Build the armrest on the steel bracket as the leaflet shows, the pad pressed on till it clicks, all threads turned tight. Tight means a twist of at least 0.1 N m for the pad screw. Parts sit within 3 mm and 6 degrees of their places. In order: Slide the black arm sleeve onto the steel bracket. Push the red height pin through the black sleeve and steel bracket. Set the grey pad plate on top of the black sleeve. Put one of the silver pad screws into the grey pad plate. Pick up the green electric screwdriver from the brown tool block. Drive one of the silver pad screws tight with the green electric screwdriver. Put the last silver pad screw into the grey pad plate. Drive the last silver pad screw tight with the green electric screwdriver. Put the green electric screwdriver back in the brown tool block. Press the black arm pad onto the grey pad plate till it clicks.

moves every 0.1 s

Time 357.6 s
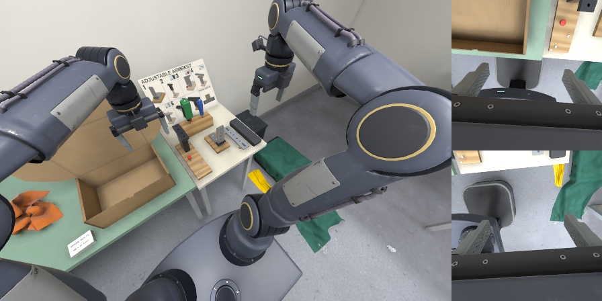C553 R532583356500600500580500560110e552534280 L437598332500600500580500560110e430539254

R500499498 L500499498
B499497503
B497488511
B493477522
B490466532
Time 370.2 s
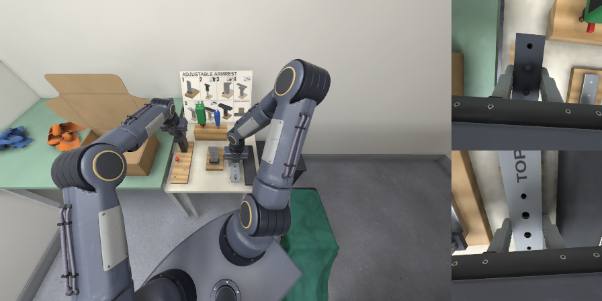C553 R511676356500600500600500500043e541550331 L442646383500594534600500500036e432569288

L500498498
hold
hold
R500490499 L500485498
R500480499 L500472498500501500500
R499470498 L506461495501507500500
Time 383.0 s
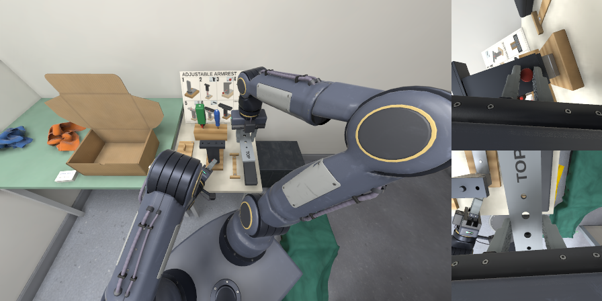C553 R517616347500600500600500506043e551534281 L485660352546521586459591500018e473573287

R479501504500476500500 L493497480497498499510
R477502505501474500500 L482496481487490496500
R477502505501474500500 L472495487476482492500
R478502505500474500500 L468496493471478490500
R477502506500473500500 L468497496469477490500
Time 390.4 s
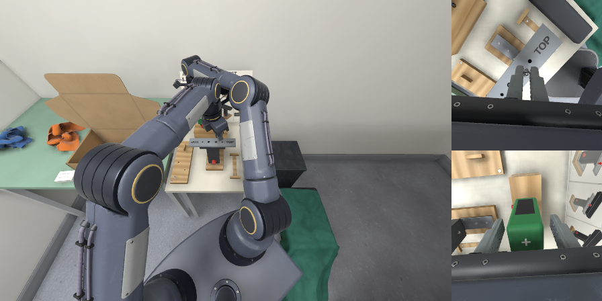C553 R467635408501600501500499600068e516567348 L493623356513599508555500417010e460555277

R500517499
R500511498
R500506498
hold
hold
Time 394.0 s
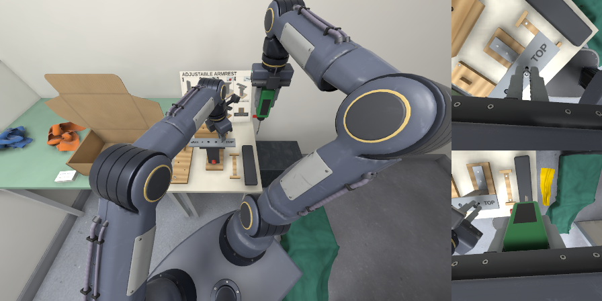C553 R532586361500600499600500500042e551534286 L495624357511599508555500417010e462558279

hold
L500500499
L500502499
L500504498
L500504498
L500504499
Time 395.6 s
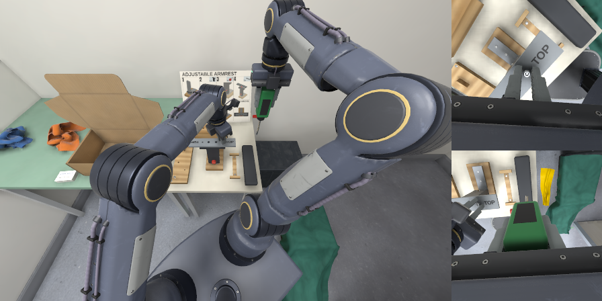C553 R532586361500600499600500500042e551534286 L495629357511599509556501417021e462558279

L500499499
hold
hold
L500497498
L500491498
L498484498
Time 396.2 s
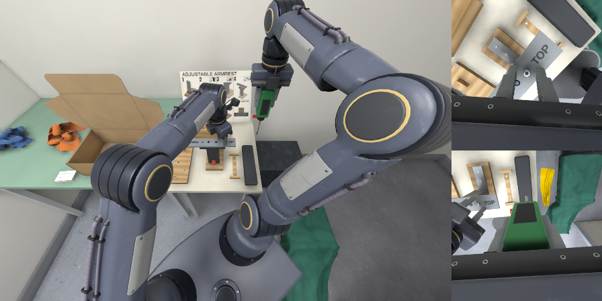C553 R532586361500600499600500500042e551534286 L495627357511599508556501417029e462558279

L489481495
L476484490
L459493483e478479482
L446502478e472476478
R500498498501501500500 L440505476
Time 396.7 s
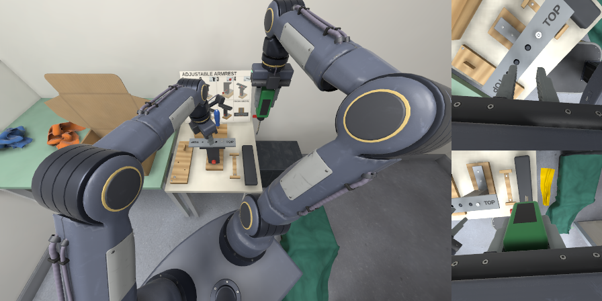C553 R532586361500600499600500500042e551534286 L479622351511599508556501417029e453549271

L439507475
L441510476500500499500
L443516478
L450528481
L459541485
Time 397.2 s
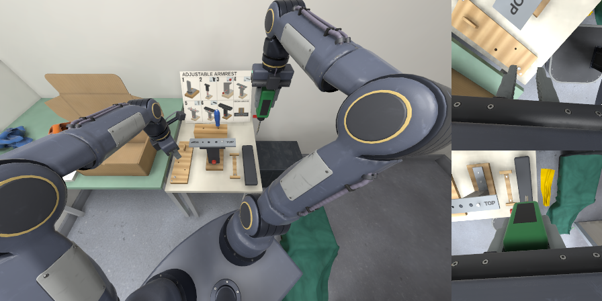C553 R532586361500600500600500499042e551534286 L448631339512599509556500417029e435543262

L473552491e489511514
L483558495500500500500e493516522
L490554497e494518523
L493545498e494518521
L496532499e496514515
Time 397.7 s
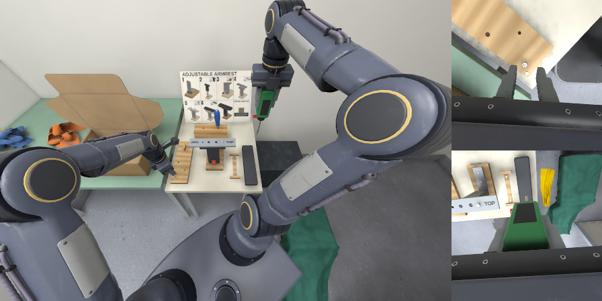C553 R532586361500600500600500499042e551534285 L438660337513599508556500417029e430551272

L498518499e498509509
L499508498e499504504
Le500501501
hold
hold
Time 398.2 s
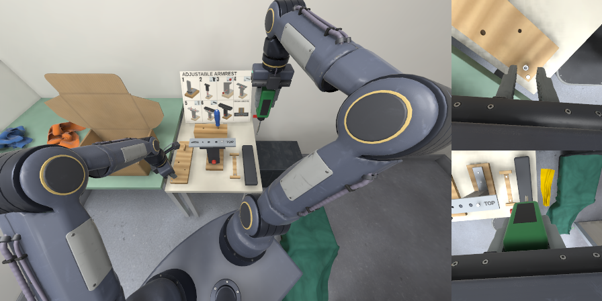C553 R532586361500600500600500499042e551534285 L438665337513599508556500417029e429553274

L500506500
L500512500
L499513500
L499511499
L500509499
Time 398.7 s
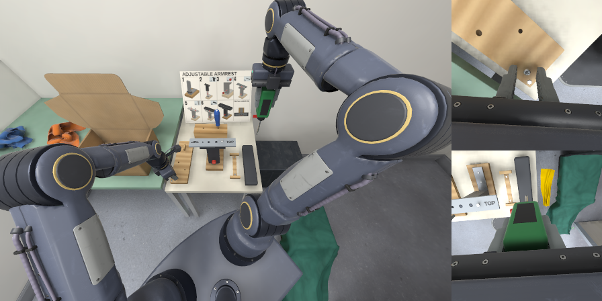C553 R532586361500600500600500499042e551534285 L438670337513599508556500417029e429556277

L500507499
L500504499
hold
hold
L500499499501500499471
hold
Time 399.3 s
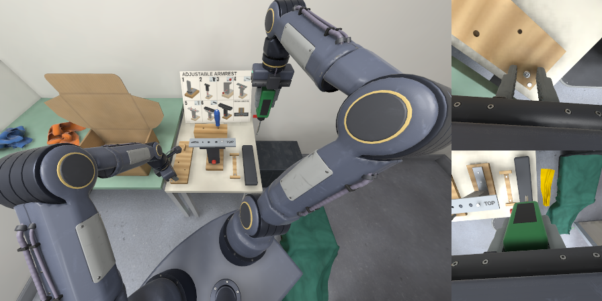C553 R532586361500600500600500499042e551534285 L438672337513599509556500417029e428557278

L500499498500500500500
hold
hold
hold
hold
hold
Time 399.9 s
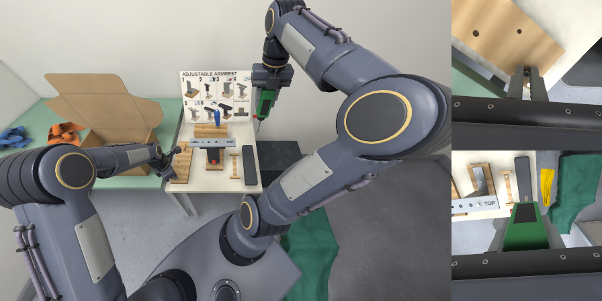C553 R532586361500600500600500499042e551534285 L438672337513599509556500417010e428557278

L499490499
L499478499
L500464498
L500453496
L500444495
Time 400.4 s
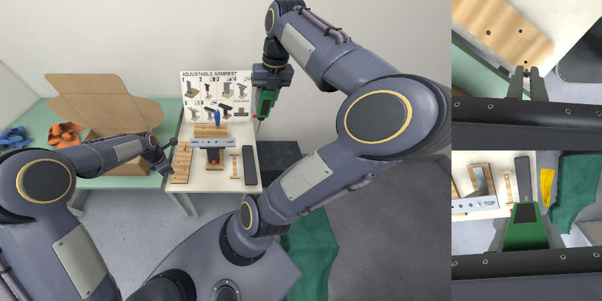C553 R532586361500600500600500499042e551534285 L438658337513599509556500417010e429550271

L500439495e505478472
L500437496e506480472
L503439497
L513446503
L525458511
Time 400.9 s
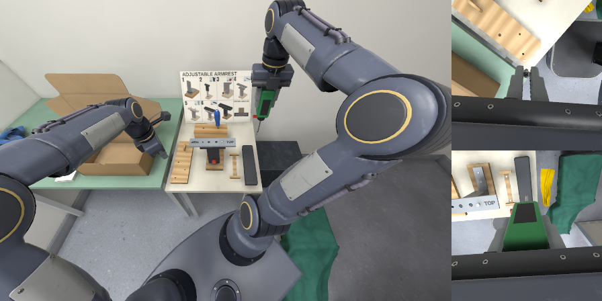C553 R532586361500600500600500499042e551534286 L441623337513599509556500417010e432540257

R500498499 L536477520
L543493526
L546502528
L545503527
L542505524
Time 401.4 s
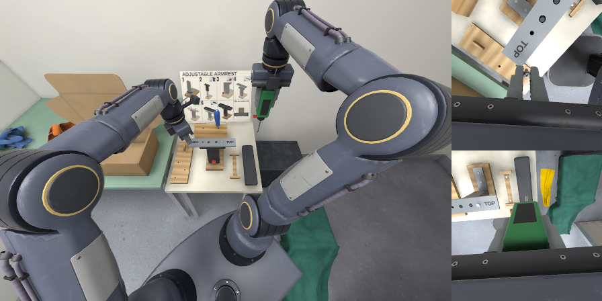C553 R532586361500600500600500499042e551534286 L465621351513599508556500417010e443546269

L536507521
L526507515
L516507509
L506503503
hold
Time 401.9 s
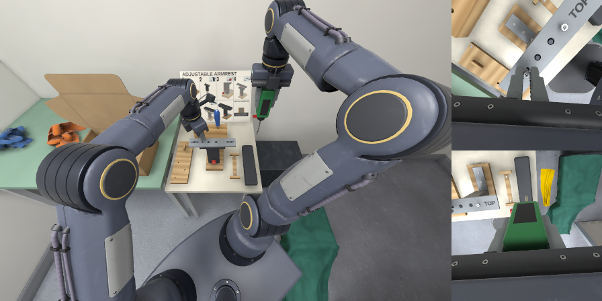C553 R532586361500600500600500499042e551534285 L475624357513599509556500417010e450553277

L500499498
hold
L500500498
L500502498499500501500
L500504498
L500505498499500502500
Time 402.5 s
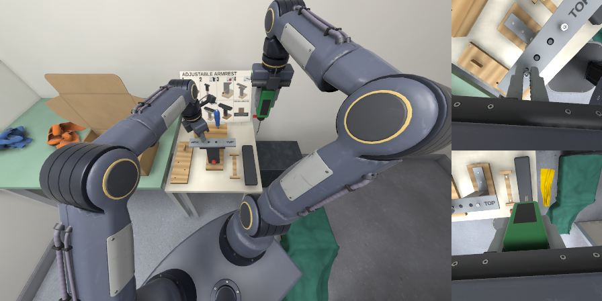C553 R532586361500600500600500499042e551534285 L475625357512599508556500417010e450554277

L500504498499500501500
L500504498
L500505498e504501501
L500505498
L500503498
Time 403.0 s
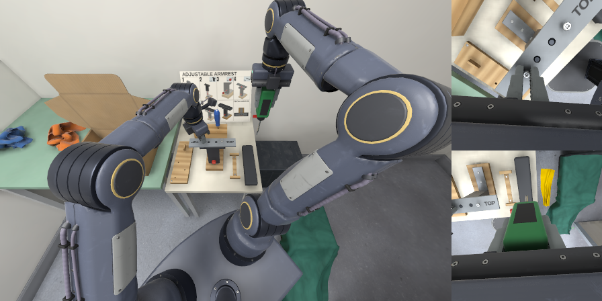C553 R532586361500600500600500499042e551534285 L475628357511599507556499417010e452554278

hold
hold
R490498497 L500499499500500500518
R479497495 L500498499
R466497494 L500492499
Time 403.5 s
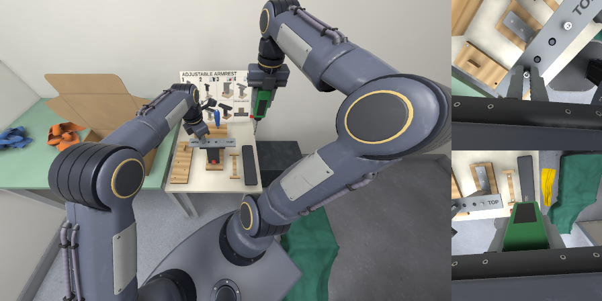C553 R529586361500600500600500499042e551534286 L475629357511599507556499417010e452555278

R456497492 L498484498
R451497491 L491473494
R451497491500500500500 L483472489
R456500493 L472478481
R464504495 L463486473
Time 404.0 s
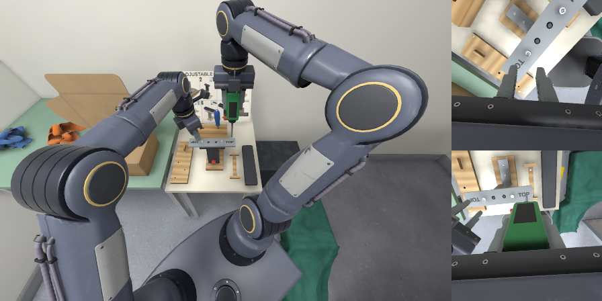C553 R503586357501600499600499499042e549535295 L468617353511599507556499417028e447549272

R475505497 L460489469
R485505498 L460489469
R494503498 L459489469
L458489469
L461490471
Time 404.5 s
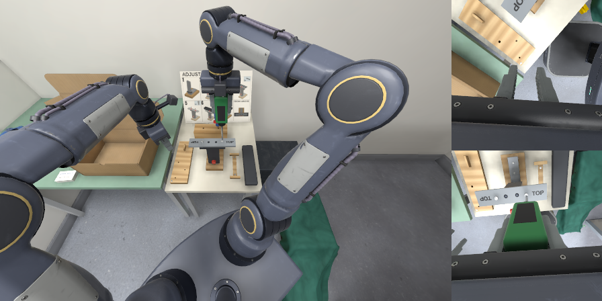C553 R495589357500600499600500499042e548535299 L448612338512599507556499417028e434539255

R500498499 L465491474
L474493480e493495483
L483495486
L492497492
hold
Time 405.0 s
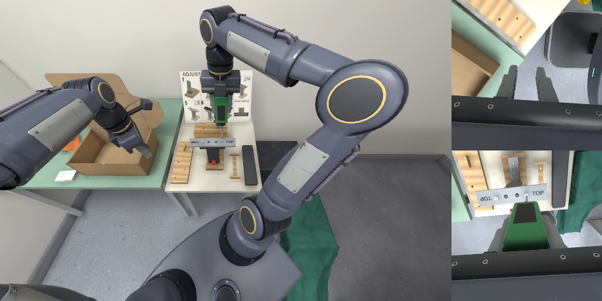C553 R495588357500600499600500499042e548535299 L433608327511599507556499417028e430536246

hold
hold
R500501499
R499503498
R499504498
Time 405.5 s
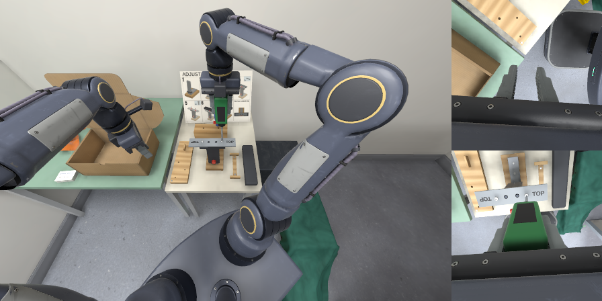C553 R495590357500600499600500499042e548535299 L433609327511599507556499417028e430536246

R500504498
hold
R500500499
hold
hold
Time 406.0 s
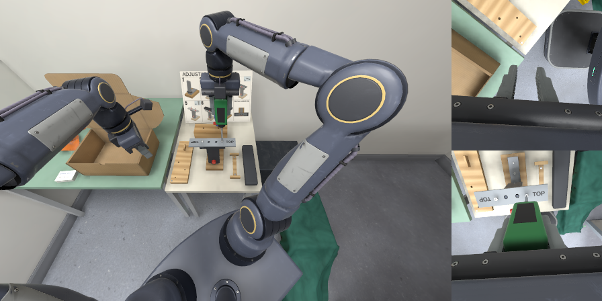C553 R495591357500600499600500499042e548535299 L433609328511599507556499417028e430536246

hold
R500503499
R500505499
R500507499
hold
R500508499
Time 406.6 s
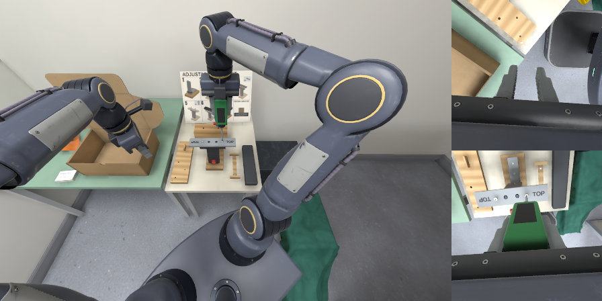C553 R495591357500600500600500499042e548535300 L433609328511599507556499417028e430536247

hold
hold
hold
hold
hold
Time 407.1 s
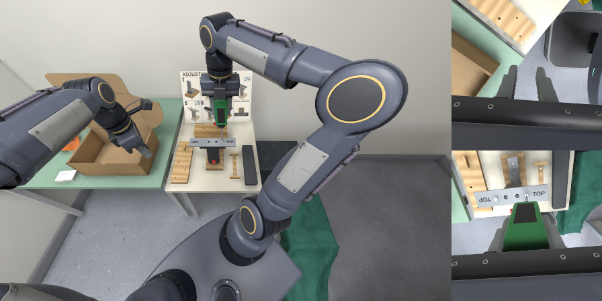C553 R495591357500600500600500499042e548535300 L433609328511599507556499417028e430536247

hold
hold
R500507499
R500507499
R500508499
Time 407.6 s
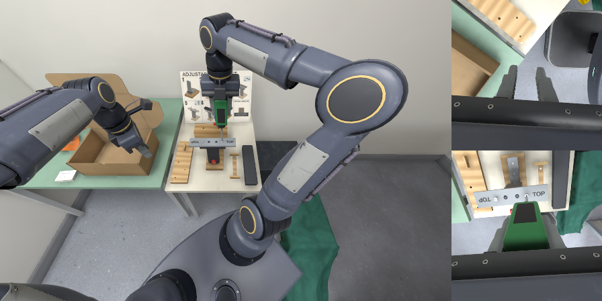C553 R495591357500600500600500499042e548535300 L433609328511599507556499417028e430536247

hold
hold
hold
hold
hold
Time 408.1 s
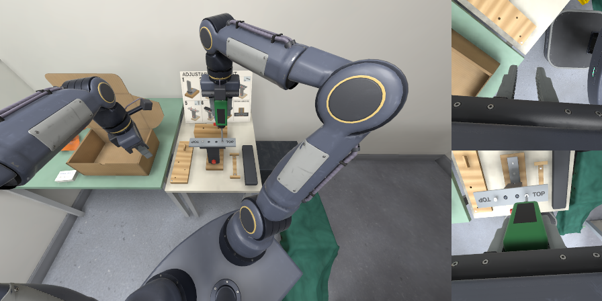C553 R495592357500600500600500499042e548535300 L433609328511599507556499417028e430536247

R500508500
hold
hold
hold
R500508499
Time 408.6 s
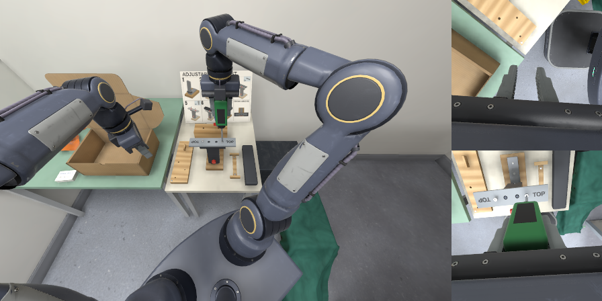C553 R495592357500600500600500500042e548535300 L433609328511599507556499417028e430536247

hold
hold
hold
hold
hold
R500505500500499500500
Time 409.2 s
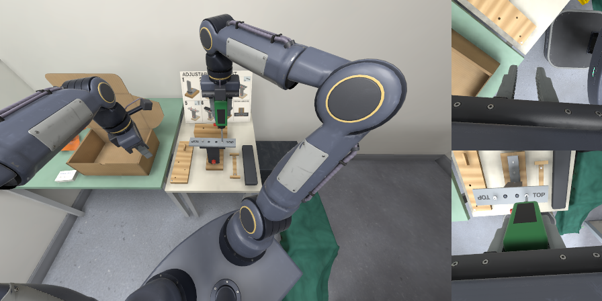C553 R495592357500600499600500502042e548535300 L433609328511599507556499417028e430536247

R500501500500497500500
R500496499500496500500
R499491498
R492488498501500500500
R483490498501502500500
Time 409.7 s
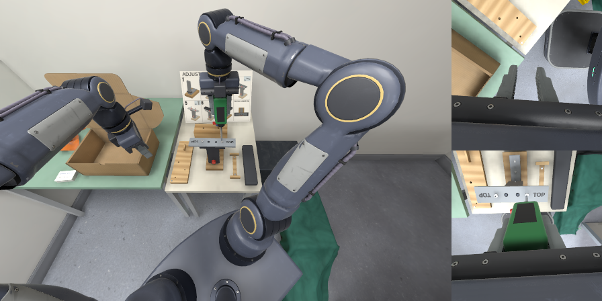C553 R494589357500600499600500506042e547535301 L433608327511599507556499417028e429536246

R475494499500503500500 L500500499
R471496498500503500500
R469497498501503500500
R471497498501503501500
R476499499
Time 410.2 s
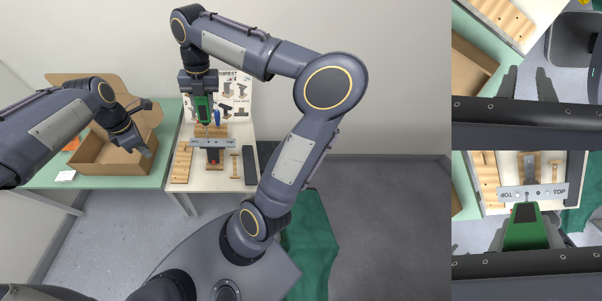C553 R479588356501600499600499500042e541537310 L433609327511599507556499417028e430536246

R484501499
R492501499
hold
R500498498
hold
hold
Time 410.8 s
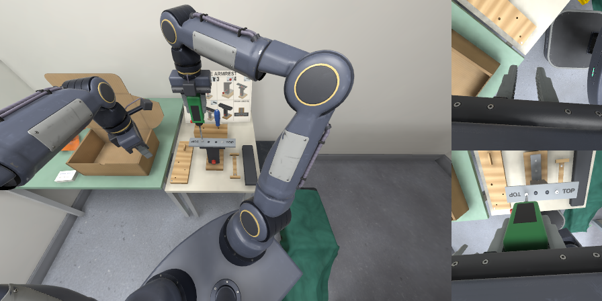C553 R474588356500600500600500500042e538538312 L433608327511599507556499417028e430536246

R500501499
R500503500
R500504500
R500504499
R500502498
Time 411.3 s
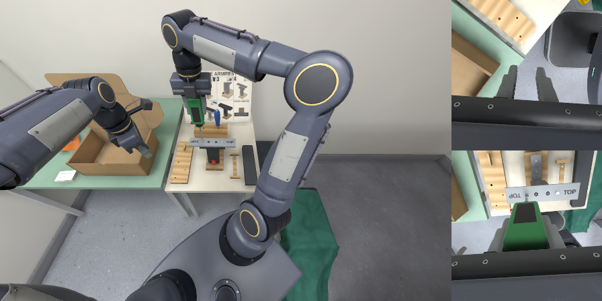C553 R474590357500600500600500500042e538538312 L433609327511599507556499417028e430536246

hold
hold
R501501499
R501504499
R500506499
R500508499
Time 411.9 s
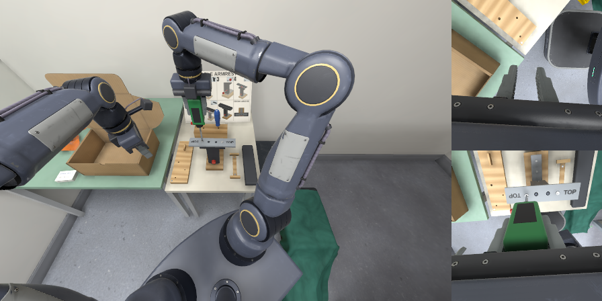C553 R474591357500600500600500500042e539538313 L433609328511599507556499417028e430536247

hold
hold
hold
R500509499
hold
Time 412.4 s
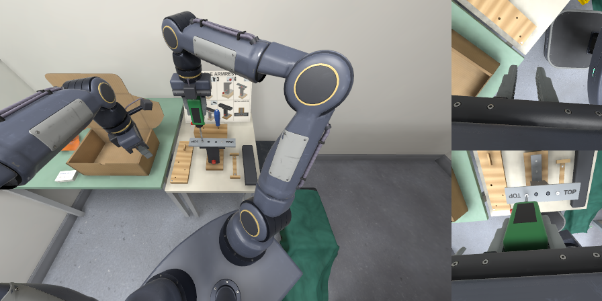C553 R474591357500600500600500500042e538538313 L433609328511599507556499417028e430536247

R501508499
hold
hold
R500508500
hold
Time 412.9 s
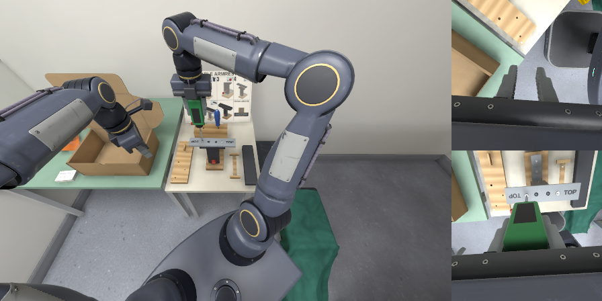C553 R474591357500600500600500500042e538538313 L433609328511599507556499417028e430536247

hold
R501508499
hold
hold
R500508499
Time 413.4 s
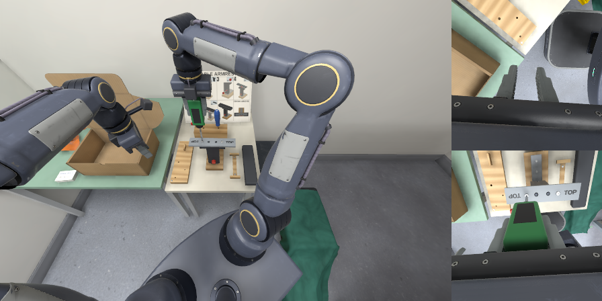C553 R474591357500600500600500500042e538538313 L433609328511599507556499417028e430536247

hold
R500508499
hold
R501508500
hold
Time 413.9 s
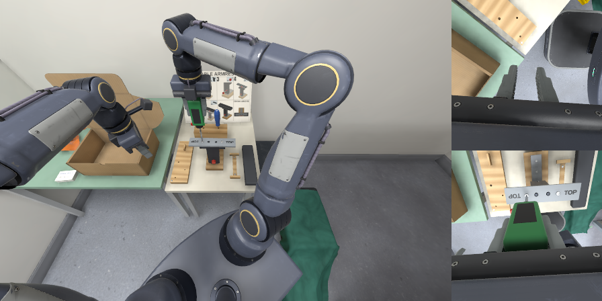C553 R474592357500600500600500500042e538538313 L433609328511599507556499417028e430536247

R501508499
R500508499
hold
R501509499
hold
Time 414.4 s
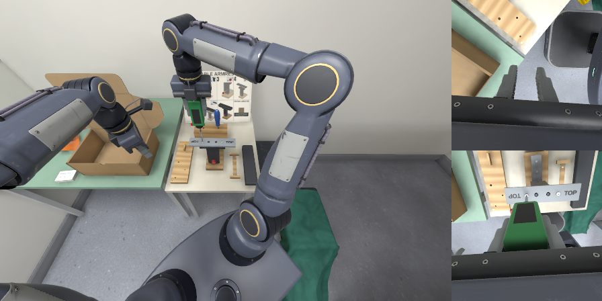C553 R474592357500600500600500501042e538538313 L433609328511599507556499417028e430536247

hold
R500508500
hold
hold
R501509499
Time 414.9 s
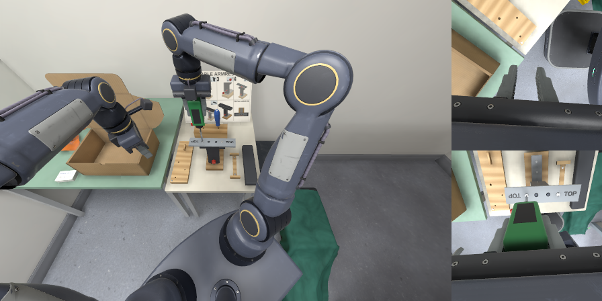C553 R474592357500600500600500502042e538538313 L433609328511599507556499417028e430536247

hold
hold
R501505499500499500500
R501500499500495500500
R502494499500495500500
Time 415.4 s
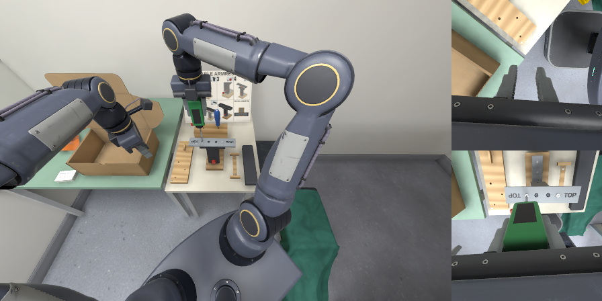C553 R474592357500600500600500506042e539538312 L433609328511599507556499417028e430536247

R507488500500496500500
R523487502501491500500
R540491506500484500500
R555494509500479499500
R561495511500476499500
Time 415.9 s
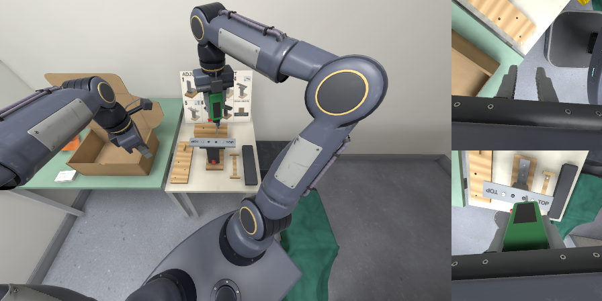C553 R493587360500600500595500533042e545536304 L433608327511599507556499417028e430536246

R557497514500473499500
R545501520500471499500
R512510529500471499500
R481519538500471500500
R461524542500471500500
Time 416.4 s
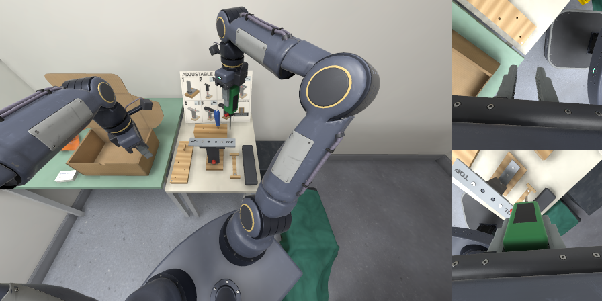C553 R504592374500600500568500573042e545537308 L433608328511599507556499417028e429536247

R456524541501473500500
R454524540501474500500
R454525540501474500500
R452526541501474500500
R453526540500475500500
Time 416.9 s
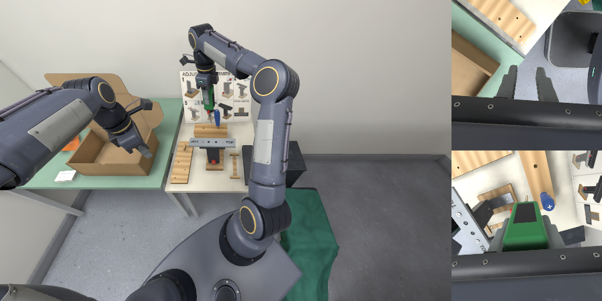C553 R478608399501600500520500598042e528552335 L433609327511599507556499417028e430536246

R460527533500479500500
R470528524501484500500
R483523512501491501500
R494517503
R499508498
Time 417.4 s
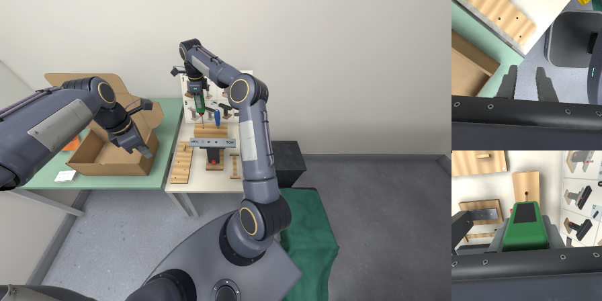C553 R468621409501600500500500600042e515565346 L433608327511599507556499417028e430536246

R499502498
hold
hold
R499502499
R499506499
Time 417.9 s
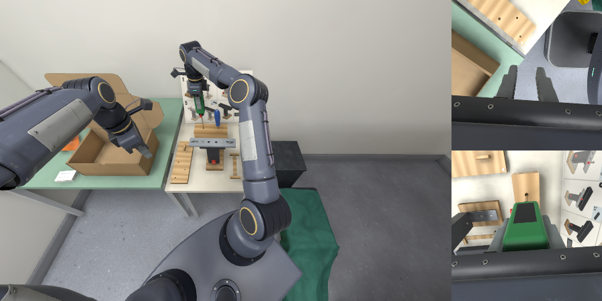C553 R467622409501600500500500600042e515566347 L433609327511599507556499417028e430536246

R499509499
R500511498501500500500
R500517498e505505505
R500522499
R500524499
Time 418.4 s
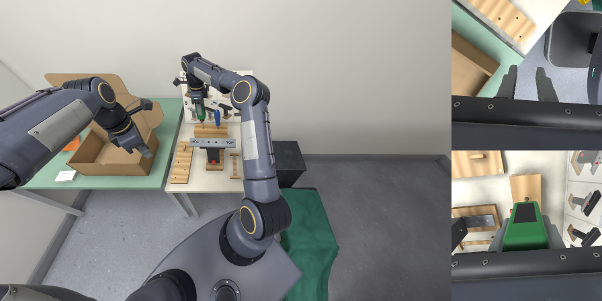C553 R467633409501600500500500600042e517568348 L433609327511599507556499417028e430536246

R500522499
R500516499
R500510499
R500504499
hold
hold
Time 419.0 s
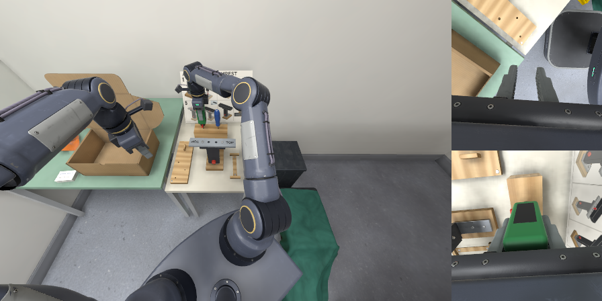C553 R467640409501600500500500600042e518570350 L433609327511599507556499417028e430536246

R500500499500500500520
hold
hold
hold
hold
